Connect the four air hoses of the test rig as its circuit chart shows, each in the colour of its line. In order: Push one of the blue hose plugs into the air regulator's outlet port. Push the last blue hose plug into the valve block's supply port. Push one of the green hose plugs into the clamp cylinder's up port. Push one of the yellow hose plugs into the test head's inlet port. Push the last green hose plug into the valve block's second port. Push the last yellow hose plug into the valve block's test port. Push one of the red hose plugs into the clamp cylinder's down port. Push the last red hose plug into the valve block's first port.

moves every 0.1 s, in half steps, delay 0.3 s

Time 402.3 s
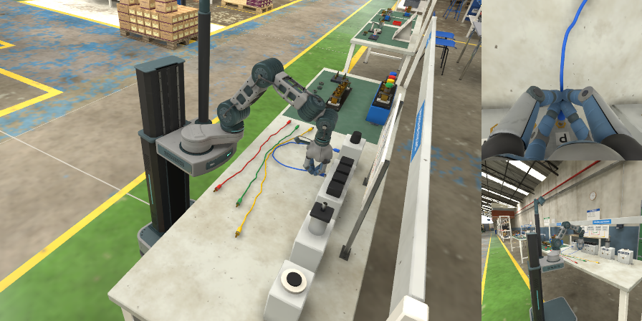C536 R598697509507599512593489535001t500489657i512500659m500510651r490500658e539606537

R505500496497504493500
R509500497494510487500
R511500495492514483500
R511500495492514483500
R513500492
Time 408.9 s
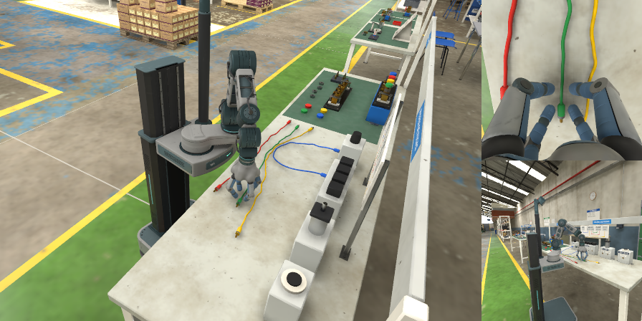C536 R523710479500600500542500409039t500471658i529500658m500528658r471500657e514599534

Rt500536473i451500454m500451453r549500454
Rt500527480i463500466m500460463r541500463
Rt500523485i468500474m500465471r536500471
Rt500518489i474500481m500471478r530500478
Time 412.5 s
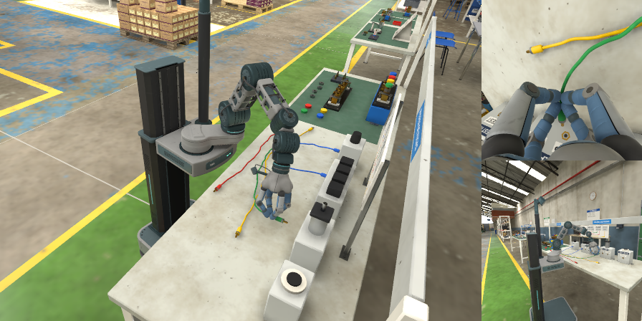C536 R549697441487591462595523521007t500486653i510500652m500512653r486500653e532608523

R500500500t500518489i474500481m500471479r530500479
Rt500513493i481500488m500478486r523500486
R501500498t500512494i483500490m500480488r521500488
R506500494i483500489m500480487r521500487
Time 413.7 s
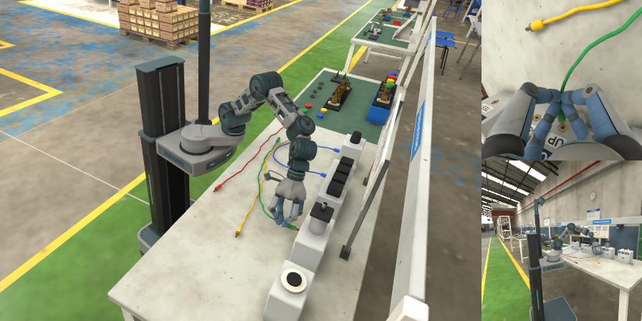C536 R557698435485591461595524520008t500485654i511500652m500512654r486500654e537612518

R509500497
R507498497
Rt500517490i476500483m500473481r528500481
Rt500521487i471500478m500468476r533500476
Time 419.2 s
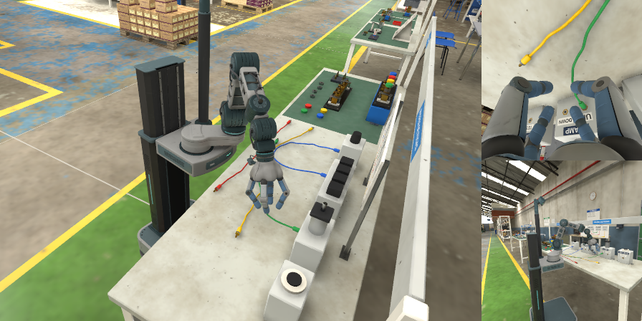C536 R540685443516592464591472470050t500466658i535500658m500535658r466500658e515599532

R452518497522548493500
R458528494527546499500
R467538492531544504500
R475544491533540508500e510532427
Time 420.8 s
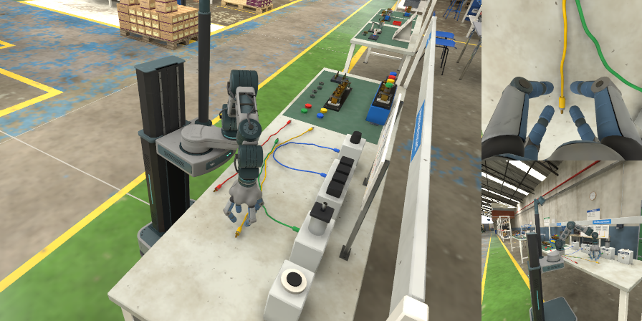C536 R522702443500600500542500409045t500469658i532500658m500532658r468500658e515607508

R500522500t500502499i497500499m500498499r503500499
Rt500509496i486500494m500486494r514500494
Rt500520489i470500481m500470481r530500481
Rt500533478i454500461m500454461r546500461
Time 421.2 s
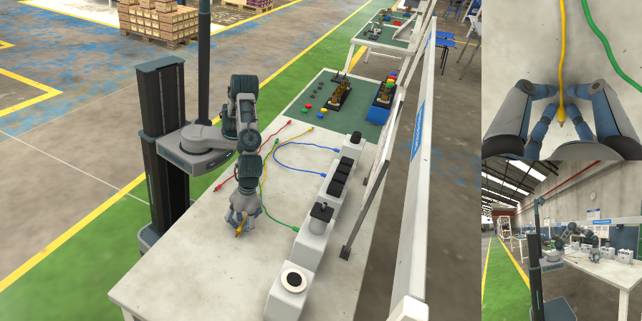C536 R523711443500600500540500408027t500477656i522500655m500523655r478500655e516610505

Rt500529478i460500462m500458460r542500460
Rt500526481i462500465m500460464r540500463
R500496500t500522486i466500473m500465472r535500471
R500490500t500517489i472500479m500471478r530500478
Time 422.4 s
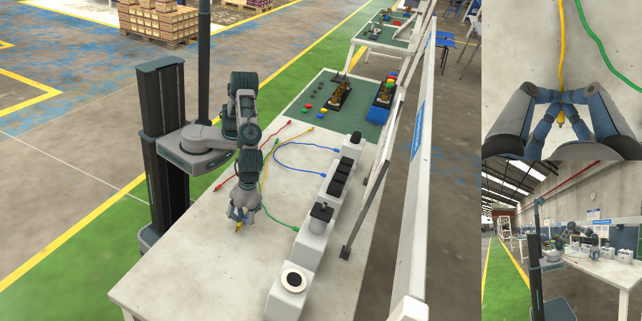C536 R523705443500600500540500409009t500486653i512500652m500513652r487500653e515608507

R491488492r520500488
R475468479497498501500t500511494
R454458458485492497500
R433460439468482493500
R417468426456474495500t500513493i479500486m500478485r523500485
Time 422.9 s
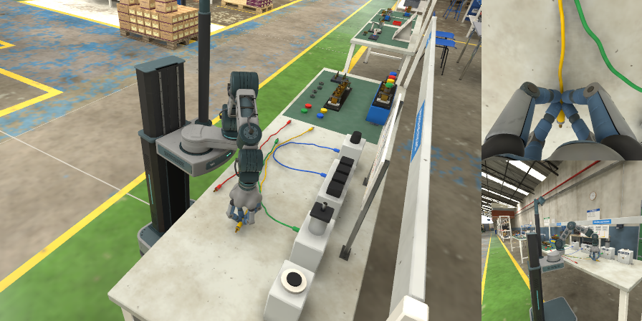C536 R522705443500600500540500409008t500486653i512500652m500513653r487500653e515608507

R413474418452470500500t500517490i473500481m500472480r528500480
R417482414453468505500t500521487i469500476m500468475r533500474
R418486410457466510500t500524483i464500470m500463469r537500468e462514485
R417488407464464515500t500527480i461500464m500459463r541500462
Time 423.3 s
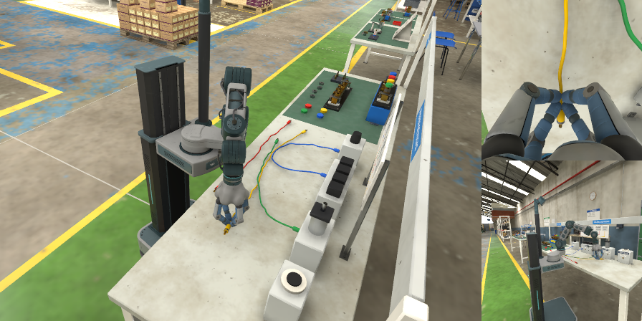C536 R507696428505597476553477418008t500486653i512500652m500513653r487500653e507604509

R421490405474464521500t500530476i457500458m500456457r544500456
R423492399482464527500
R430492396487462530500
R433492394492464531500
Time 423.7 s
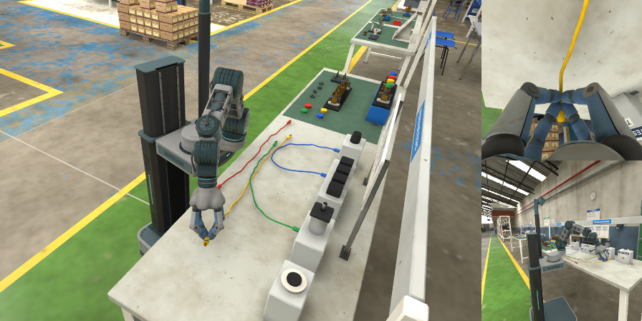C536 R492693410507588453571463440008t500487653i512500652m500513653r487500653e501607505

R440494391494464532500
R461498388495464530500
R492500389497464527500
R536502420500464526500
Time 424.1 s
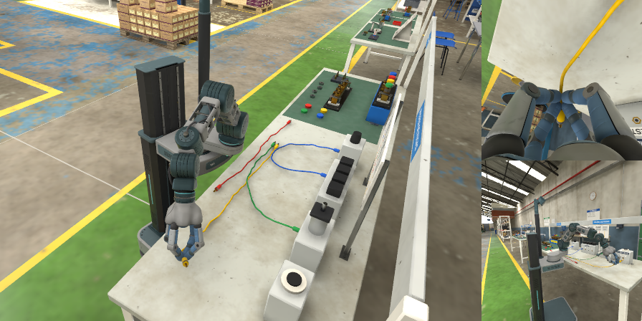C536 R474690385502584446592478469007t500487653i512500652m500513653r487500653e491616484

R584506474503466528500
R618508525504468534500e585500527
R625510554504472538500e601496550
R616516564503478543500
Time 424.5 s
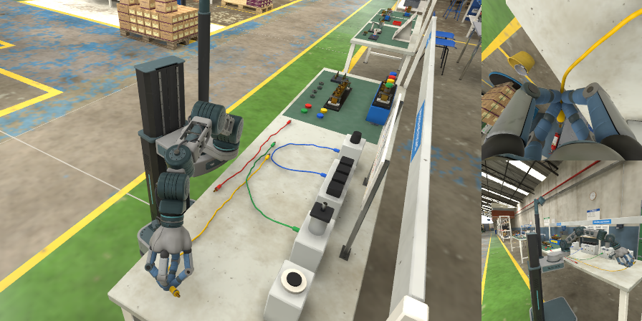C536 R473691367500584446600495492007t500487653i512500652m500513653r487500653e489623471

R611520568501482546500
R614522563500486543500
R613524553500492533500
R599522532498498521500
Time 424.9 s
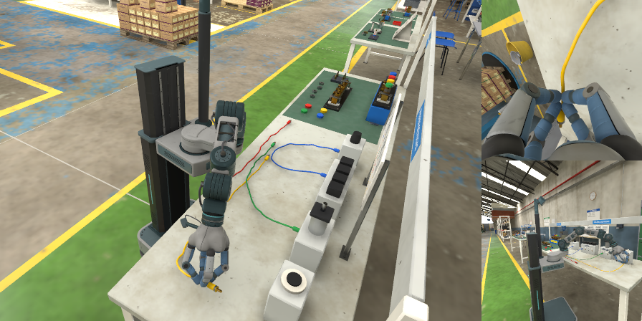C536 R497693375489584447597521513007t500487653i512500652m500513653r487500653e508622479

R575516506
R546508492t500527480i461500465m500460464r540500463
Rt500522485i466500473m500465472r535500471
R503500499t500518489i472500480m500471479r530500479
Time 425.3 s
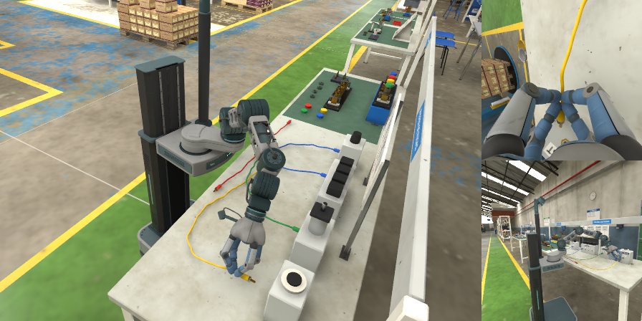C536 R521698385472579445587544520007t500487653i512500652m500513653r487500653e528625486

Rt500513493i479500486m500478486r523500485
Rt500511494i481500488m500480488r521500487
Rt500512494
R500500500m500480487
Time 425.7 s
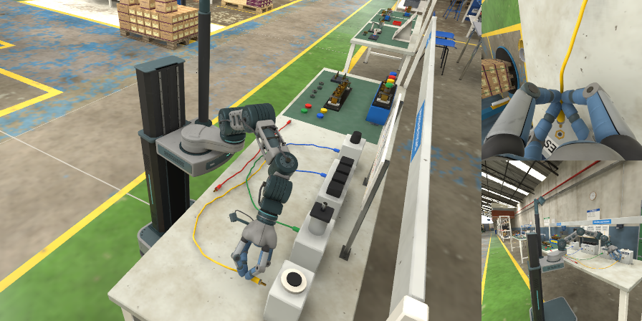C536 R524698384472579445587545519008t500487653i512500653m500513653r487500653e529626485

R501500498
R509500494m500479487
R514500490i480500487
R517502489
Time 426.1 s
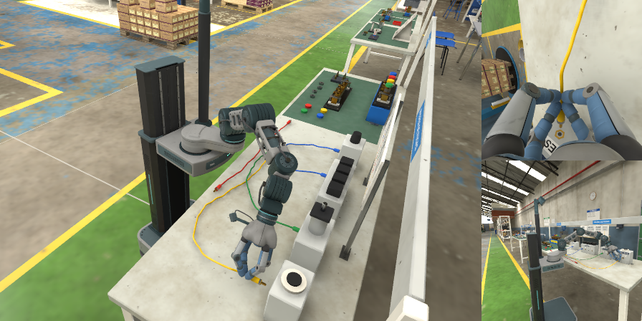C536 R524698384472579445588544519008t500486654i512500653m500513653r487500654e529626485

R517500489
R514500493r522500486
R511500495500502500500
R509500494
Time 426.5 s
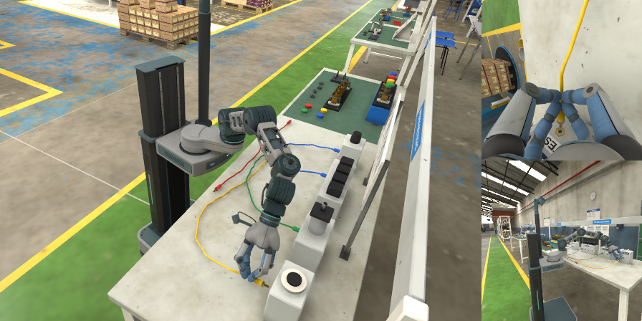C536 R527699382472579445588544519008t500486654i512500653m500513653r487500654e531628483

R512498493
R511498495
R512500496
Rt500515492i477500485m500476485r525500484
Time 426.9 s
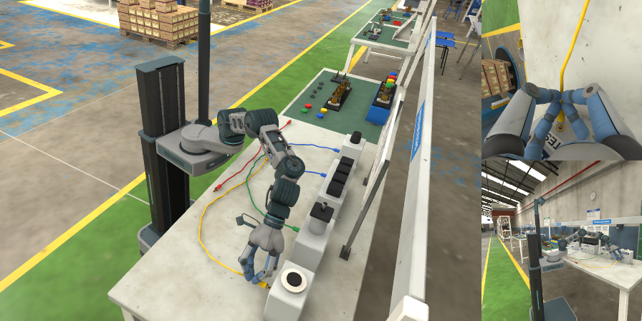C536 R530699381472579445588544519008t500486654i512500653m500513654r487500654e532630481

Rt500518489i472500480m500471479r530500479
R508500498498498499500t500522485i467500474m500466473r535500473
Rt500526481i463500467m500462467r539500466
Rt500529478i459500461m500458460r543500460
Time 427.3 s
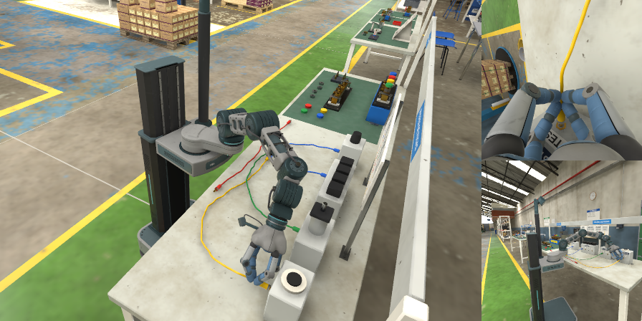C536 R531699380471579446588544518008t500486654i512500653m500513654r487500654e533630481

Rt500532474i456500455m500455454r546500453
R511500498497494493500
R517500497493492488500e491496518
R518500495493492486500
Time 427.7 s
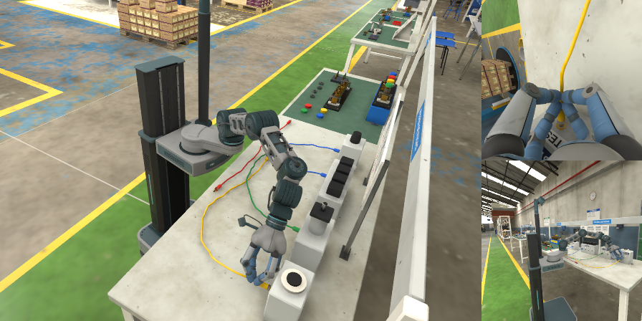C536 R531699380471579445588544518007t500487654i512500653m500513654r487500654e533630481

R520500494493492486500
R526500493495492489500
R535498494
R540498493
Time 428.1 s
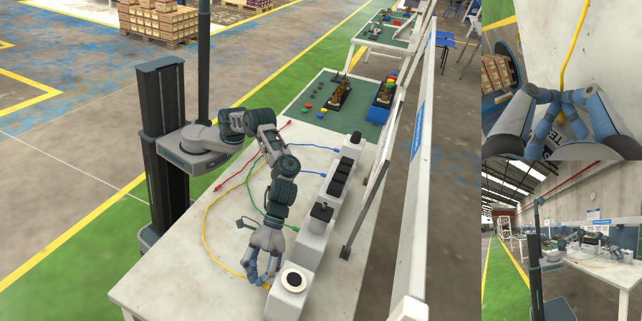C536 R532699379480578441591537519007t500487654i512500653m500513654r487500654e530629484

R546500492
R543500492
hold
hold
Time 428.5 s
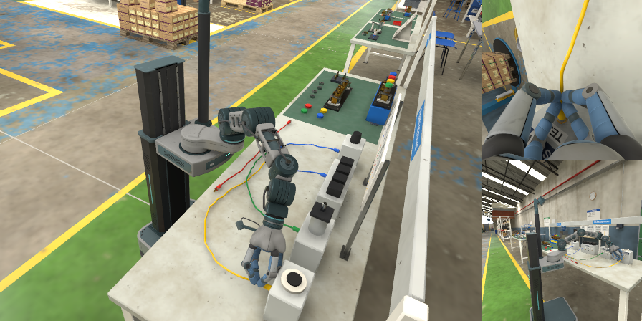C536 R533699379481578441591536519007t500487654i512500653m500513654r487500654e530629483

R521500497
R504502501
R491502503
R482502505
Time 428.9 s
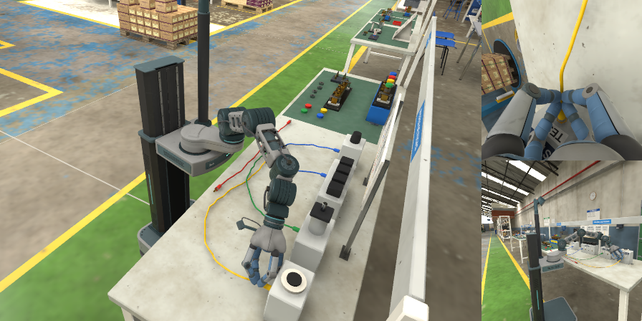C536 R533699379482578441591536519007t500487654i512500653m500513654r487500654e530629484

R483502503
R484500502
R484500502500502500500
R484502502
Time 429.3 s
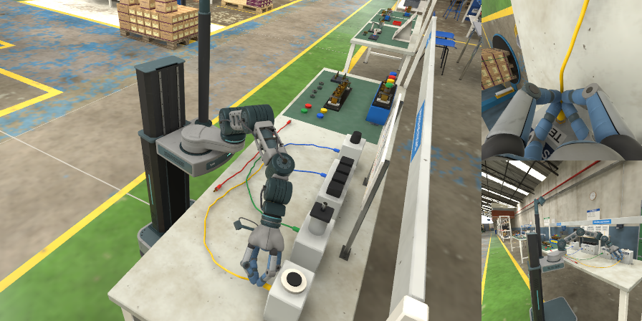C536 R533699379484578439591536522007t500487653i512500653m500513654r487500654e529627485

Rt500531475
R484500502
R484500502
R492500502
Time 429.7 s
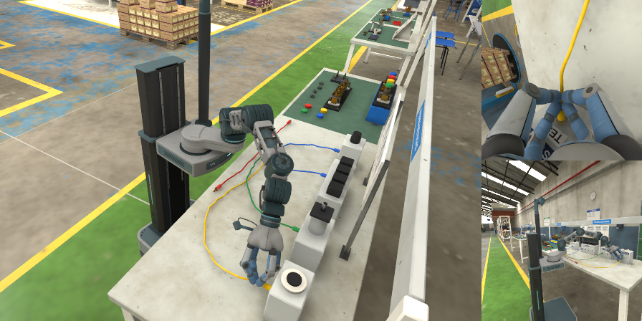C536 R532699379485578439591536522007t500487653i512500653m500513654r487500654e528627485

R499500502i457500456m500456455r545500454
R499500502t500522484i466500471m500465470r536500470
R499500502t500503497i490500493m500490493r511500492
Rt500488504i512500504m500511503r490500503
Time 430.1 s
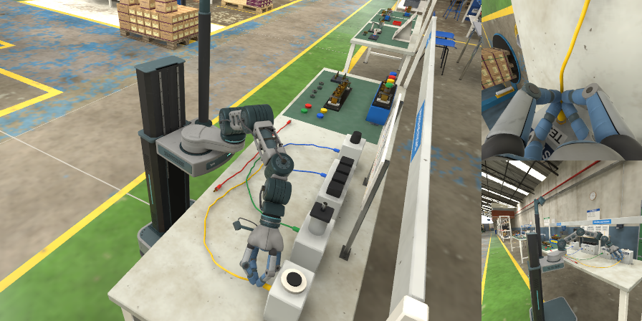C536 R532699379484578439591536522007t500487653i512500653m500513654r487500654e528627485

Rt500486505i515500505m500514504r486500504
R497498501500500500500t500484506i518500506m500517505r484500505
Rt500494502m500509503r489500503
Rt500499500i503500501m500502501r497500501
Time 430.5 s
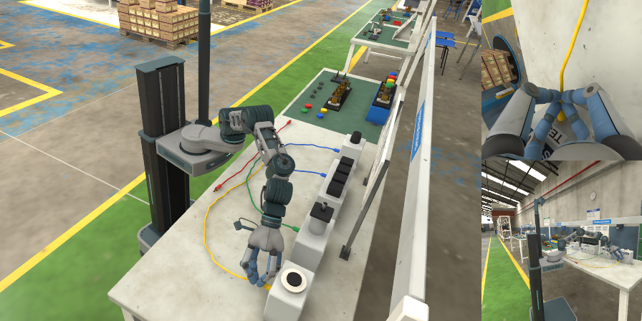C536 R532699379483578440591536521022t500479656i518500655m500519655r481500655e528627485

Ri499500500m500499500r501500500
Rt500501499i498500499r502500499
R497500501i498500499
hold
hold
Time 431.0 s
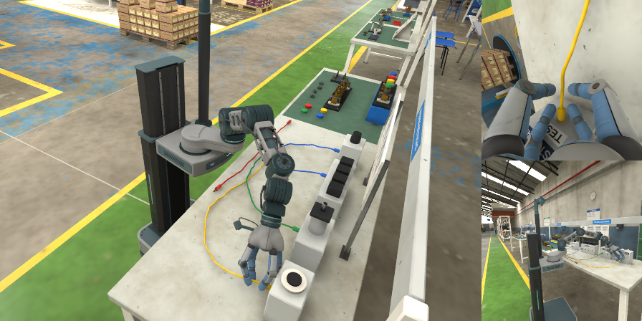C536 R532699379484578439591536521035t500473658i528500658m500527658r473500658e528627485

R482488520
R466474545
R465458575503498499500
R477452597507492497500t500494500i506500500m500505499r494500500e475440589
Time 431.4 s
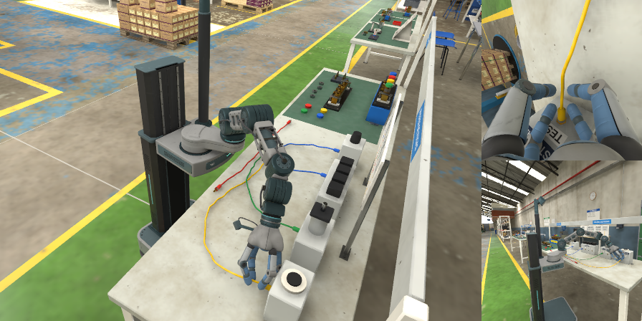C536 R532699380484578439591536522035t500473657i526500658m500527658r474500657e528627485

R486460613510486492500t500492500i508500500m500508499r491500500e466436602
R490470620515478488500m500507500e458440600
R496480622518472488500r496500500
R502486624516470487500
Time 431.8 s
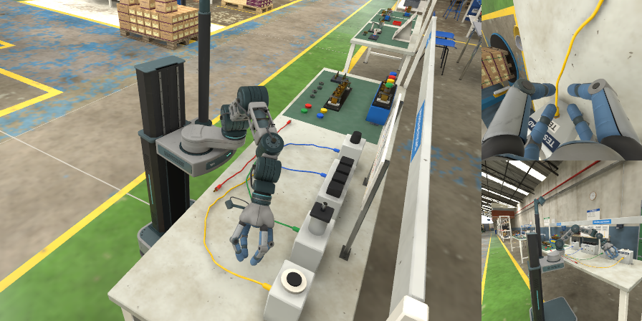C536 R526689400489580441590532528043t500469657i531500658m500530657r469500657e522613505

R508490625513468487500
R511492625510466488500
R514494624508464488500
R517496624506462492500
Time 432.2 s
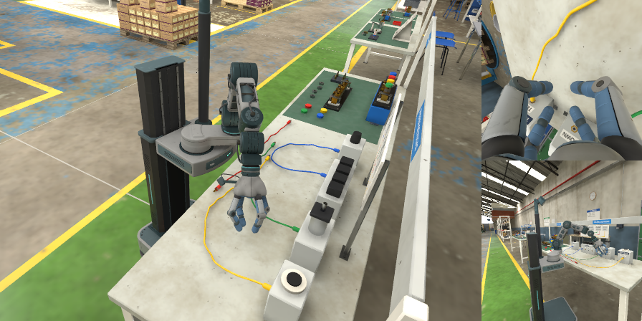C536 R526686426509586449585521549050t500465657i534500658m500534658r466500657e513602526

R519498623503464495500
R522500622503464499500
R522502622502464504500
R525502622503464507500
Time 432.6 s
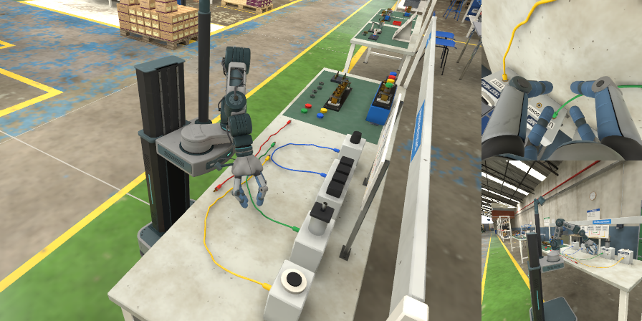C536 R529685449525586455572515568050t500465657i534500658m500534658r466500657e509598540

R528504621508462513500
R528504621517462518500
R529504620520462520500
R529506620517462518500
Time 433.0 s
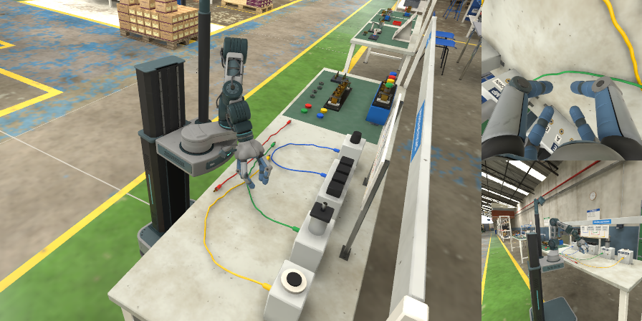C536 R535685479532588465549516586050t500465657i534500658m500534658r466500657e506595564

R529508620511464517500
R531508621507466514500
R532510622507466514500
R532512619506466516500
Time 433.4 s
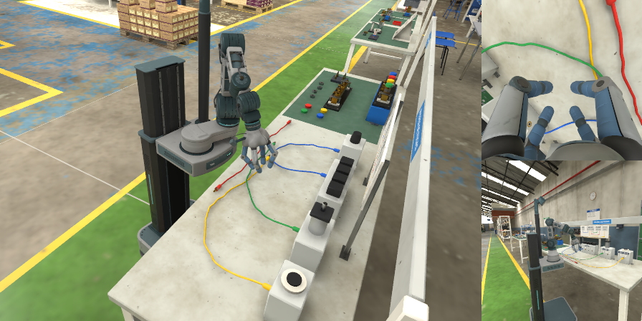C536 R541687505527595482522512597050t500465657i534500658m500534658r466500657e501595577

R533512617506468520500
R534514619508470524500
R536518620508472524500
R536522617507474522500
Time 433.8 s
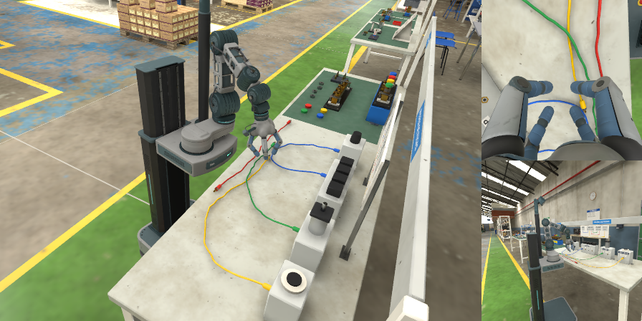C536 R548689531518598492497509600050t500465657i534500658m500534658r466500657e492595585

R533526613506476516500
R531532606507480512500
R524536580504488505500
R515536550
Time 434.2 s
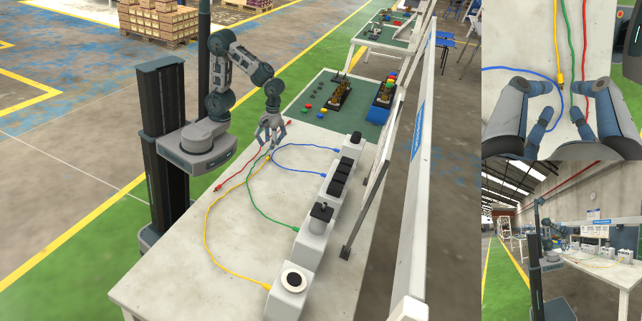C536 R554693553504600498479503598050t500465657i534500658m500534658r466500657e493595582

R506524523
R503508507503500499500
hold
hold
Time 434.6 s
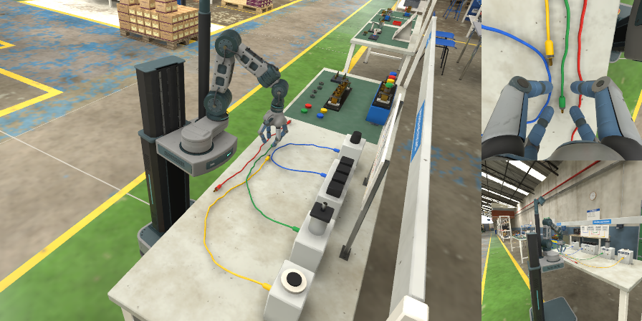C536 R558701569500600499472501596050t500465657i534500658m500534658r466500657e499595582

hold
hold
R499526497500498500500t500505500i495500500m500495500r505500500
R499550494498496499500e528510497
R499552497t500505500i495500500m500494500
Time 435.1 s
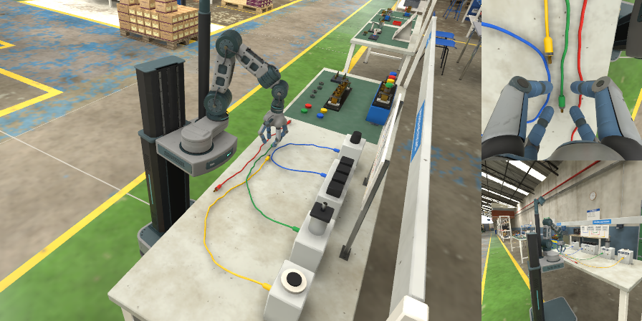C536 R558701569500600500472500596050t500465657i534500658m500534658r466500657e500595581

R498538499t500505500i495500500m500494500r505500500
R498520499t500504500i496500500
Rt500504499i492500497m500492497r507500497
R497512505t500519491i469500483m500469483r530500484
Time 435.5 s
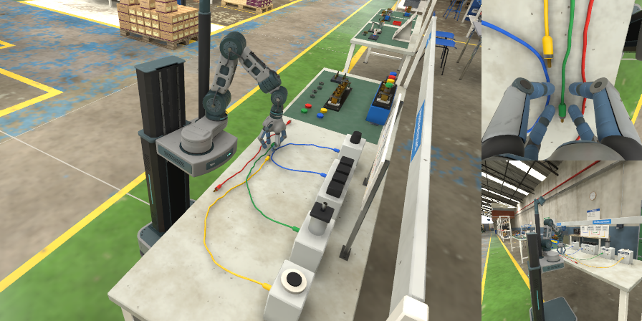C536 R558709568500600500470500595041t500470657i530500658m500530658r470500657e504597581

Rt500533479i453500463m500453463r547500464
Rt500534475i454500457m500455456r546500457
Rt500490508i511500509m500514508r485500508
hold
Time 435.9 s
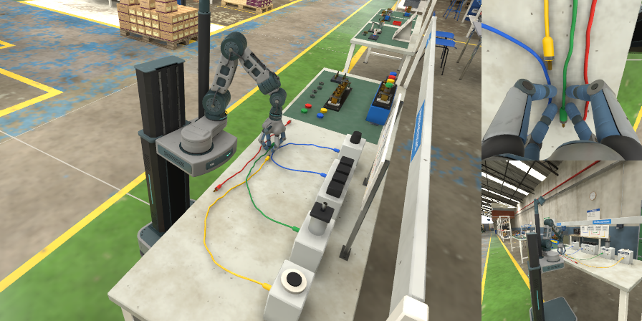C536 R558711568501600499470502595006t500485652i511500650m500510650r488500650e506597581

Rt500491508i510500508
Rt500498503i502500503
Rt500501502i499500502
Rt500502501
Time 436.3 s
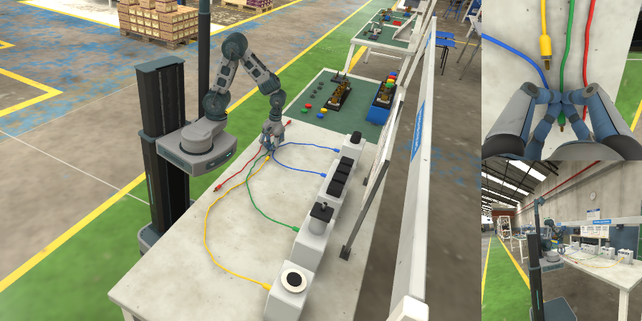C536 R558711568501600499470501595015t500484655i514500655m500517655r482500654e506597580

Rt500503501i497500501m500504501
Rt500504501i496500501
Rt500505500i496500500
Rt500506499i495500499
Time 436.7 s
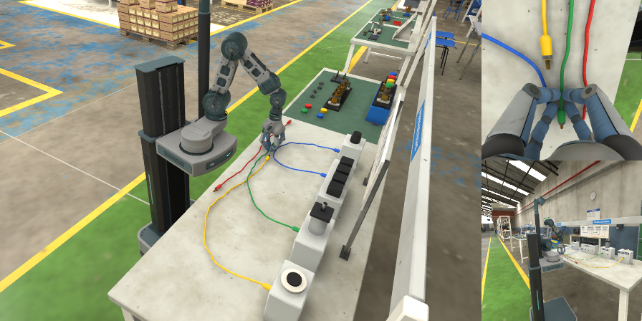C536 R558710568501600499470501595018t500484657i514500657m500521657r476500657e506597580

Rt500502499i493500499
hold
Rt500510495i488500493m500490496r510500496
Rt500525484i466500474m500466479r534500480
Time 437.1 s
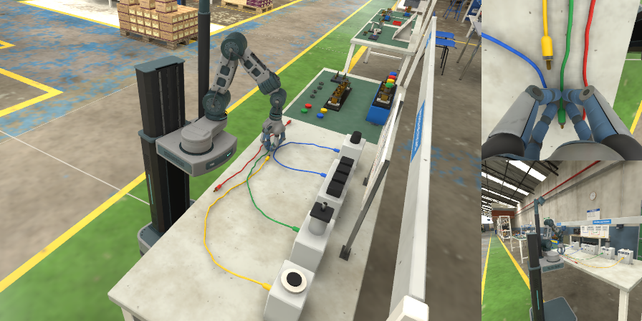C536 R558710568501600499470501595019t500486659i513500658m500524657r475500657e505597581

Rt500538470i451500450m500452459r549500460
Rt500541465i447500441m500458458r543500458
Rm500464464r538500463
hold
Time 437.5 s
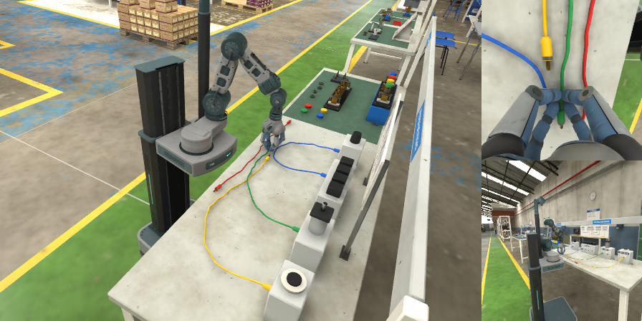C536 R558710568500600499470501595002t500487658i511500658m500508650r490500651e506597580

hold
R502502504
R502494504
R502478501
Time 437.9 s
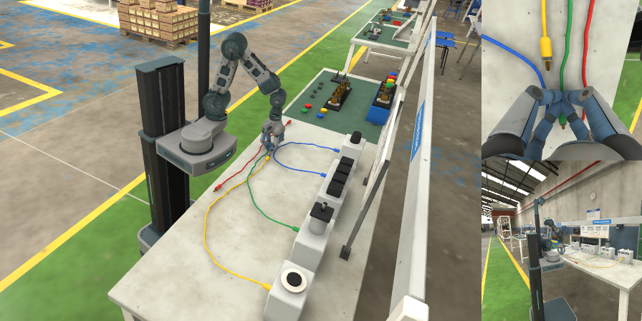C536 R558710568500600499470501595000t500488657i511500657m500506649r490500650e506597580

R500466500
R500476500r537500463
R500492500
hold
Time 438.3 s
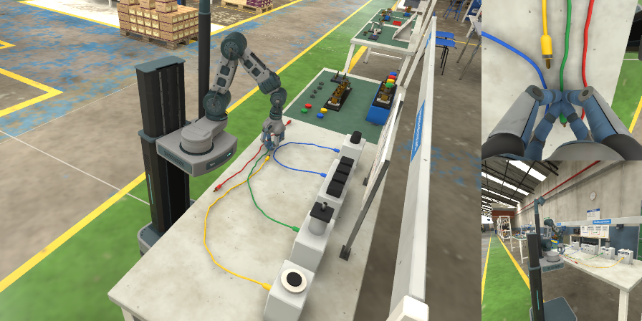C536 R558708568500600499470501595000t500488657i511500657m500506649r491500650e504597581

hold
hold
hold
R506476487501504498500
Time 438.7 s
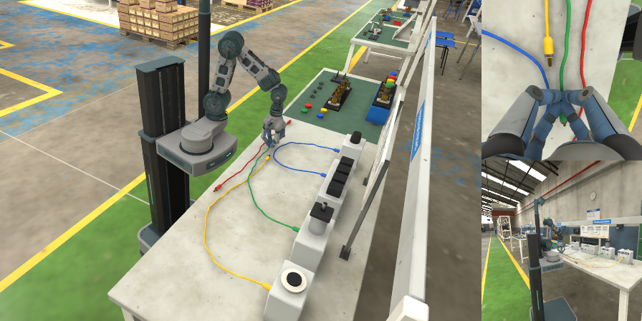C536 R558705568500600500470501595000t500488657i511500657m500506649r491500650e502596581

R512454472501510496500
R519450443502524487500
R522458419503538481500
R521470411505546477500
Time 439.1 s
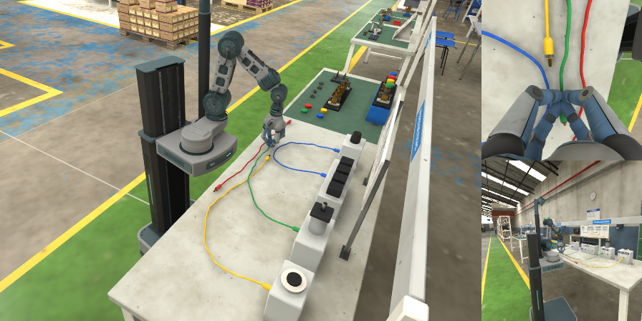C536 R559702567501600500472501596000t500488657i511500657m500506649r491500650e500595581

R515480412505548477500
R511486414505548477500
R508490419505548477500
R503494426503546473500
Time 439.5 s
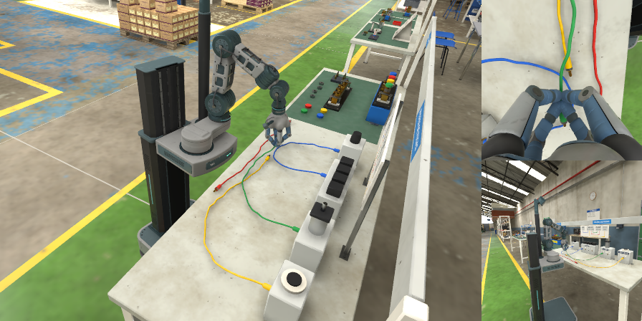C536 R563694550516599500500500600000t500488657i511500657m500506649r491500650e497595579

R501496433502542468500
R500498435503542466500
R499500430504542472500e504500486
R497500424508546481500e512500472
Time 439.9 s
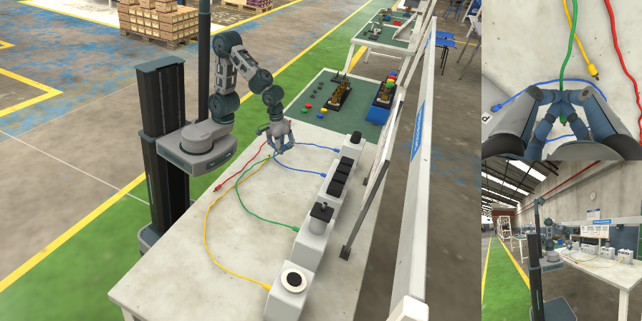C536 R565692535530595496530494595000t500488657i511500657m500506649r491500650e498595578

R493502419511550491500
R497504414513552502500
R496506416513550509500
R496504418513546516500
